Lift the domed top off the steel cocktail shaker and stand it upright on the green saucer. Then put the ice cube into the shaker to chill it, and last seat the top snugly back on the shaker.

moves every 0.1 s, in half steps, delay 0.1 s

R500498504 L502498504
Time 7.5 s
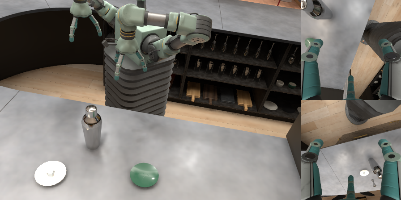C539 R433644544500600500559500419142t500418647i571541647m429541647e409603608 L489658496500600500441500581142t500582647i571459647m429459647e559605496

hold
L503496501500496500500
R502498504 L506494495499492503500
L513492490498484505500
L518492483499478507500
L525490478500472509500e534516502
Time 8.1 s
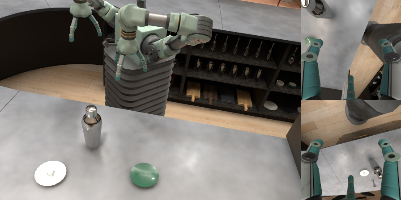C539 R433644544500600500559500419142t500418647i571541647m429541647e409603608 L490657494498600500436499577142t500582647i571459647m429459647e562606496

L531490471501466513500e541522503
L535490466502460514500e546528505
L539494465504454514500e549536502
L542496461505450515500e551542501
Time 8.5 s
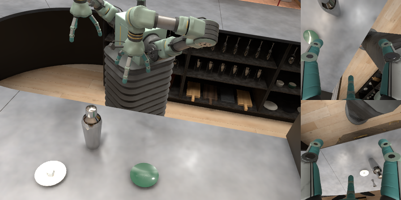C539 R433644544500600500559500419142t500418647i571541647m429541647e409603608 L495656488491600500422493562142t500582647i571459647m429459647e570611497

L544500458508446516500e555548499
L545504455511442519500e554556497
L545510455513440518500
L542516457515440519500
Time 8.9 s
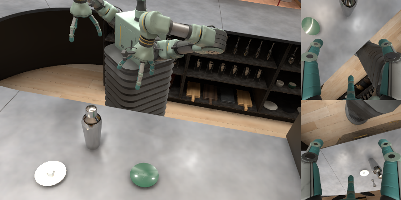C539 R433644544500600500559500419142t500418647i571541647m429541647e409603608 L502657480480598501407481532142t500582647i571459647m429459647e581621497

L538522458519440518500
L530528460522442519500
L520532462525442517500
L509536463527444516500e513582476
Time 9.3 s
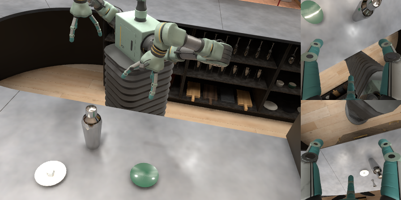C539 R433644544500600500559500419142t500418647i571541647m429541647e409603608 L508661472467594503406468494142t500582647i571459647m429459647e587636494

L500538467528448513500e503580472
L490538469530450513500e491582467
L479536472528454509500e482574464
L467534476529456506500e471570461
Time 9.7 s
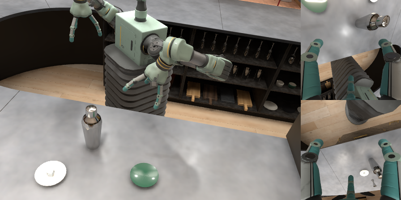C539 R433644544500600500559500419142t500418647i571541647m429541647e409603608 L508668465457590508417464458142t500582647i571459647m429459647e587650489

L458530480528460505500e461560458
L451524485528462503500e455552459
L446518487524466500500
L443512491522468499500e444536460
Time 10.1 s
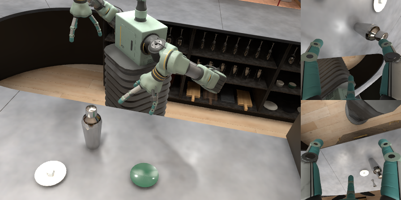C539 R433644544500600500559500419142t500418647i571541647m429541647e409603608 L500674461452587512431471433142t500582647i571459647m429459647e580659483

Re499502494 L442506494519472498500e443524462
L443498495516472497500e442514469
Re502504495 L442494498514474496500e442504469
L443490500513476494500e441500472
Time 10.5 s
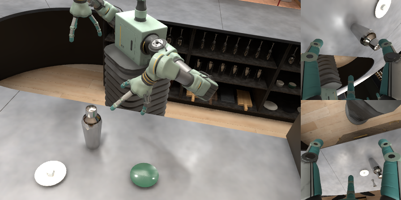C539 R433644544500600500559500419142t500418647i571541647m429541647e408603608 L490675459451586514444481419142t500582647i571459647m429459647e570662477

L450486501508478494500e448492478
L457484502506480493500e454488481
L462484504504482494500e460484485
L469484503503486497500
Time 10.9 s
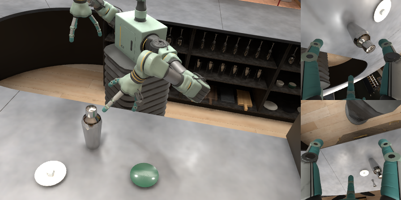C539 R433644544500600500559500419142t500418647i571541647m429541647e409603608 L482674459453587512453487412142t500582647i571459647m429459647e564661474

L473484504503488497500
L479486503501490497500
L484488503501492497500
hold
